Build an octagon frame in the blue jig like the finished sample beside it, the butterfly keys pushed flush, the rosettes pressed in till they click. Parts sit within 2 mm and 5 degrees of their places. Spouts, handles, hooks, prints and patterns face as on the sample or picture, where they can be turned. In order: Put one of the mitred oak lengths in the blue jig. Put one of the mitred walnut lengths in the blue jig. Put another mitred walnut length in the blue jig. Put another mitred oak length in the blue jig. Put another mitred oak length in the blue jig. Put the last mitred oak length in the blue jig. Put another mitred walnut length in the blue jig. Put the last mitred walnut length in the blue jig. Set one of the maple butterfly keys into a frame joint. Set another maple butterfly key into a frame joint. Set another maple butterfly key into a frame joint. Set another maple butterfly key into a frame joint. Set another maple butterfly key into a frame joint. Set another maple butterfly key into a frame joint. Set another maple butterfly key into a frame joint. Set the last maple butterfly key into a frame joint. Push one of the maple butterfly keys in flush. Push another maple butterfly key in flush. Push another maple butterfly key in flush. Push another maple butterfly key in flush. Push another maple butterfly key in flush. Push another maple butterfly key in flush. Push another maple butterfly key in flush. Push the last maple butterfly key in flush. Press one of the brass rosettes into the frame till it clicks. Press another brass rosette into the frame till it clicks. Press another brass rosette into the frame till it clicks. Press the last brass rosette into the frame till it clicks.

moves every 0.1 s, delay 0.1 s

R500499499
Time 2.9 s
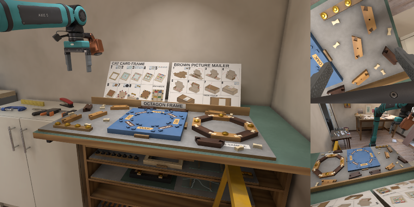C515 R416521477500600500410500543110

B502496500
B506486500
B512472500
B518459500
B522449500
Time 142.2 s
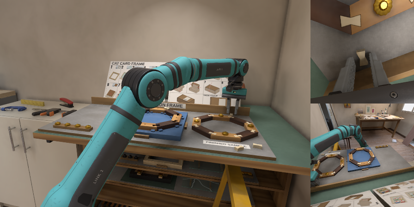C515 R603576491500600500410500543026

hold
R499501500
hold
R499499499500500500474
hold
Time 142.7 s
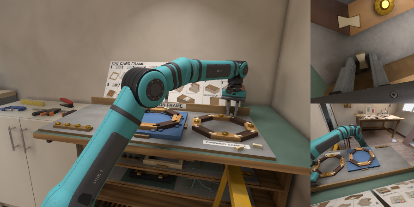C515 R603578491500600500410500543026

hold
hold
R499496500
R499492500
R499484500
R498474499
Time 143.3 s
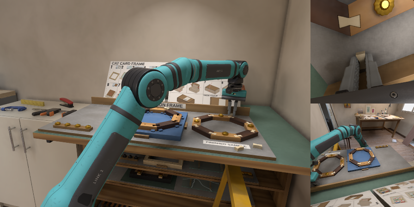C515 R603577491500600500410500543013

R497465499500499500500
R493462498
R483467495500496500500
R468477490500493500500
R453486485500489500500
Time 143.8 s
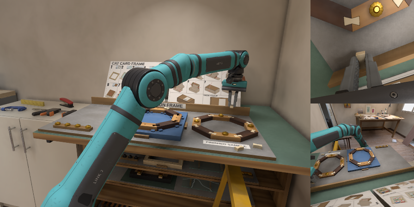C515 R601565491500600500409500541013

R442492483500487500500
R438496481500486500500
R436498481500486500500
R436499480500486500500
R435498481500486500500
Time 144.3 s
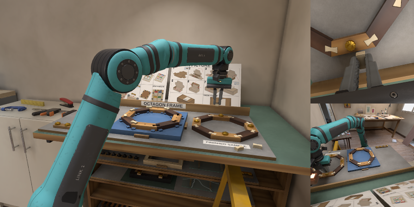C515 R577562483500600500403500523013

R436498480500485500500
R435498481500485500500
R436500480500485500500
R436502481500486501500
R443505483500487501500
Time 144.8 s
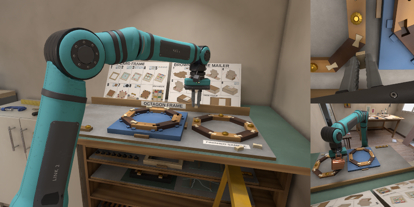C515 R549562474501600500400501500013

R454510486500490501500
R469511490500493500500
R483509495
R493504498
hold
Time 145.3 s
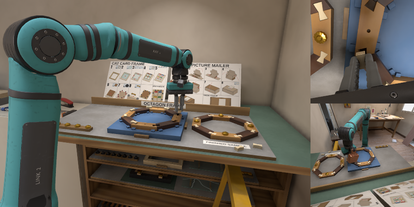C515 R531566468500600500401500486013

hold
hold
R499501499
R499503499
R499504499
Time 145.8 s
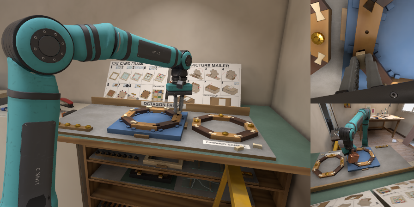C515 R530567468500600500401500486013

R499503500
R499503500
R499504500
R499505499
R499505499
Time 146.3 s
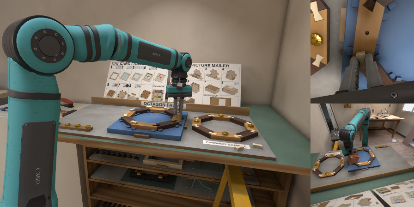C515 R531569468500600500401500486013

R499506499
R499505500500500501500
hold
hold
hold
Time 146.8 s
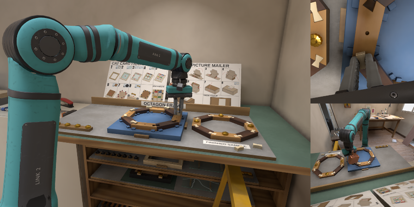C515 R531569468500600500401500486013

R499502500
R499500500501500500510
R499500500501500500509
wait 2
R499498499
R499495499
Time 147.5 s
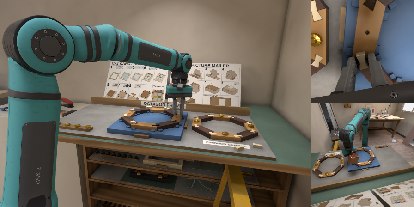C515 R531569468500600500401500486022

R499491499
R501484497
R505480493500501500517
R515482483500504500500
R526488472500507500500
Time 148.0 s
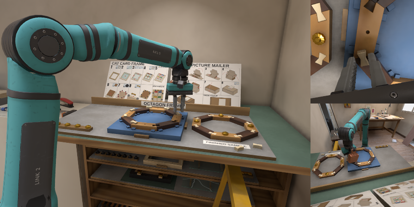C515 R531565467500600501401500486025

R536494462500509500500
R541497457500510500500
R544499454499511499500
R545499454499511499500
R545499453499511499500
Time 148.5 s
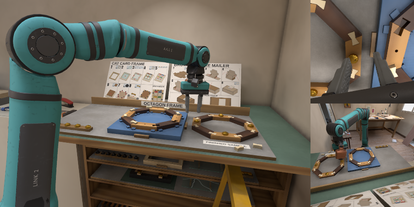C515 R547562452499600501400499499039

R544498453500511500500
R544499453500511499500
R544499454500511499500
R544500454499511499500
R544502453499511500500
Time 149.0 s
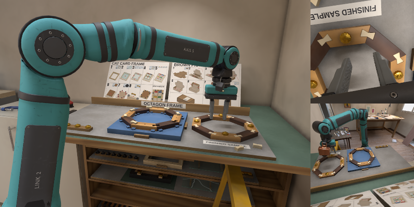C515 R568563432500600501401499516039

R544508453499511500500
R543515455499510500500
R538519460499509499500
R532520467499508499500
R520514478500505499500
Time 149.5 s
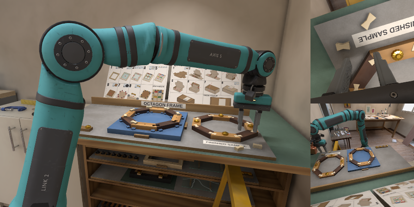C515 R588567412499600500405499532039

R510509488
hold
hold
hold
hold
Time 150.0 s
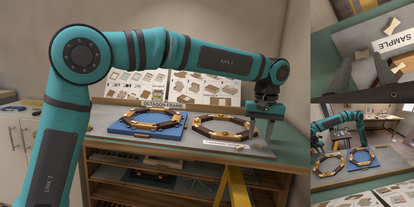C515 R593572407500600500407500536039

hold
R499498500500502500500
R499499500500503500500
R499503500500504500500
R499507500500504499500
R499511500
R498512500
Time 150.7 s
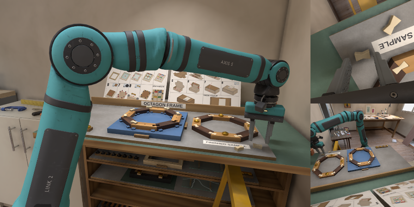C515 R594574407500600500409500541039

R498511500
R499508500
R499503500500500500500
hold
hold
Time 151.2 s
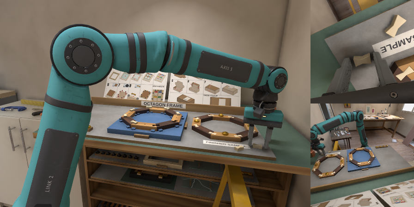C515 R594578407500600500409500541039

R499499499500500500461
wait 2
R499499500
R499497500
R499493500
R496484500
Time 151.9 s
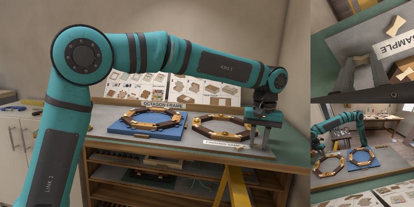C515 R594578407500600500409500541027

R493473501500499500500
R482464505500497500500
R467462510500494500500
R451467515500491500500
R441477518500489500500
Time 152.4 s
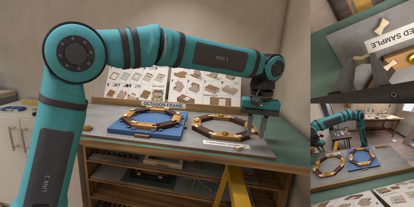C515 R588567408500600500408500538027

R437488520500488500500
R436495520500488500500
R435498520501488500500
R435498520501488501500
R435498520501488501500
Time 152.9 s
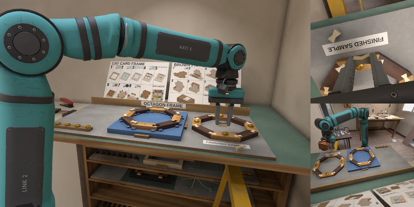C515 R561562416501600500402501521027

R435499520500488501500
R435499520500489500500
R435498520500489500500
R435499520501488501500
R435502520501488501500
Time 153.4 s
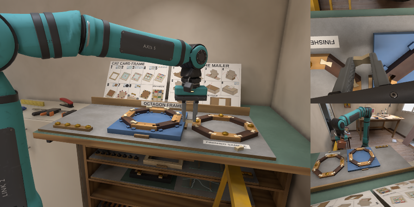C515 R533562425501600500400501503027

R439506519501489501500
R446510517500490500500
R460511513500493501500
R476510508500496501500
R489506503
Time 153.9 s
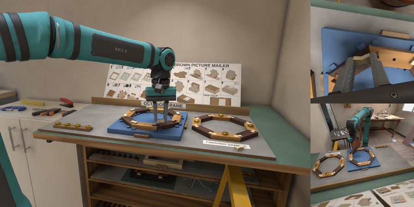C515 R507565432501600500401501486027

hold
hold
hold
R499501500
R499502500
R499504500
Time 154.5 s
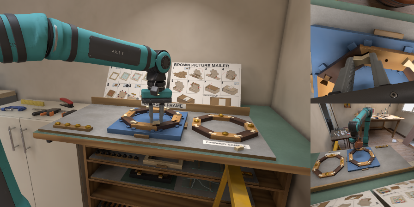C515 R505567433500600500401500485027

R500504499
R500504499
R500504499
R499505500
R499506499
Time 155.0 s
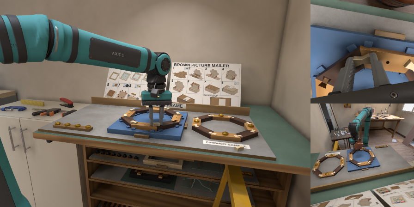C515 R505568433500600500401500485027

R499506499
hold
hold
R499502499500500500500
R499500499500500500510
R499500499500500500509
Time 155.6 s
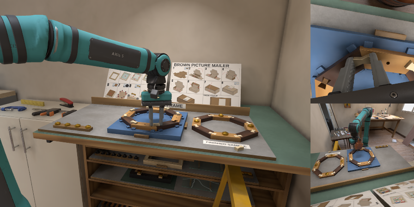C515 R505569433500600500401500485027

hold
hold
R499497500
R499495500
R501491499
R506485496500499500500
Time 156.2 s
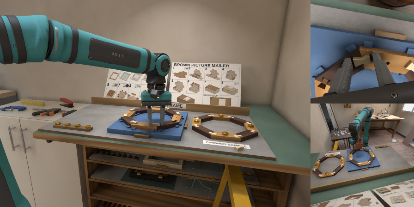C515 R505569433500600500401500485036

R513480493500498500503
R527482486500497500500
R541488480500496500500
R552495475500495500500
R557498473500494500500
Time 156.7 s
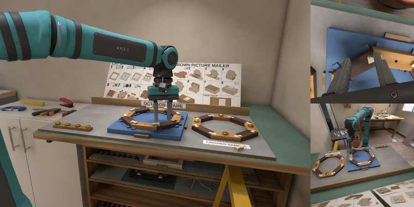C515 R513563430500600500402500482039

R559499472500493499500
R559499472500493499500
R559499472500493499500
R559500472499494500500
R559501472499494499500
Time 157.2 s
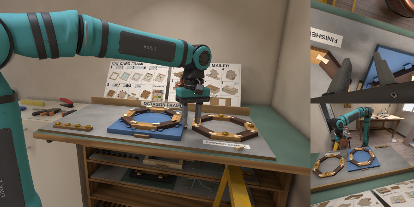C515 R539562419499600501404500472039

R559503472499494499500
R557509472500494499500
R555515474500494499500
R546519478500495499500
R534520484499496499500
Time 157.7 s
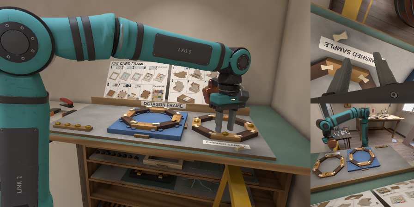C515 R566565407499600501407500464039

R519514490
R508509495
hold
R499500500500500500500
hold
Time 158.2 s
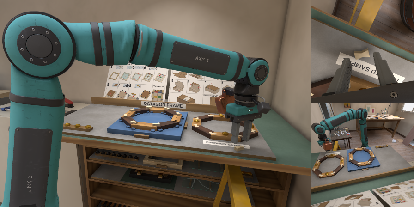C515 R576572403500600500408500460039

hold
hold
R499502499
R499507499
R499512499
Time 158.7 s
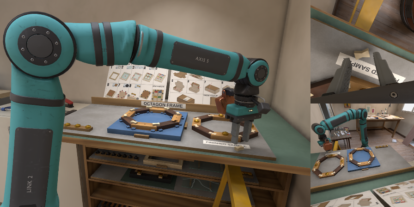C515 R576572403500600500408500460039

R499513500
R499511500
R499508500
R499504499
hold
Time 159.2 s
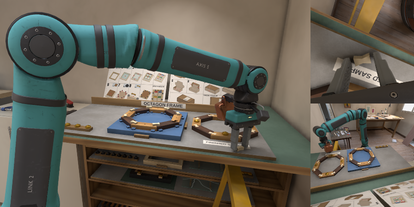C515 R576578403500600500408500460039

hold
R499498500500500499461
hold
hold
hold
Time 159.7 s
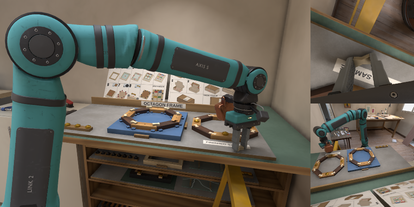C515 R576578403500600500408500460027

hold
R498495500
R497491501
R491481506500498500500
R484472512500496500500
R472465522500492500500
R462465531500490500500
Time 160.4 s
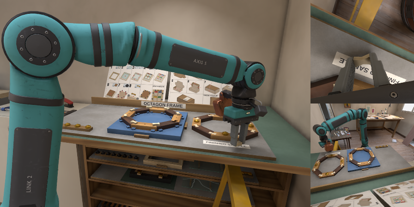C515 R574573405500600500409500459027

R456472537500487501500
R453480540501487501500
R453489540501486501500
R452494540501486500500
R452498540500486500500
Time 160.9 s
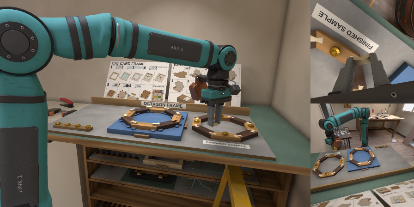C515 R555562420500600500418500443027

R452500541500486500500
R452502541500487501500
R453505539501487501500
R459508534501489501500
R466511527501490500500
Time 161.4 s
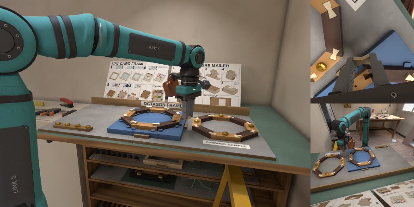C515 R534562437500600499432500427027

R478510518
R488507509
hold
R499501500500499500500
R499499499500499500500
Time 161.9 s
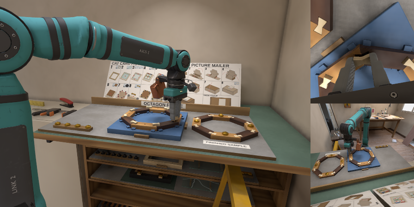C515 R525566445500600500439500421027

hold
hold
R500501500
R500503500
R500504500
